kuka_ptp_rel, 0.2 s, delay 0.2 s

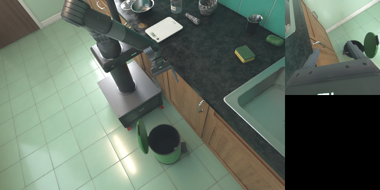R joints 29 38 60 135 55 -55 141, 579 130 878, 76 -8 -64, -22 -96 -15, 93. Camera 1086 -159 1722, -53 14 -83, 51 84 -19

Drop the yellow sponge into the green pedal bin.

PTP_REL {A1 -5.29, A2 -0.01, A3 0.86, A4 -4.31, A5 5.75, A6 -2.55, A7 -3.67}
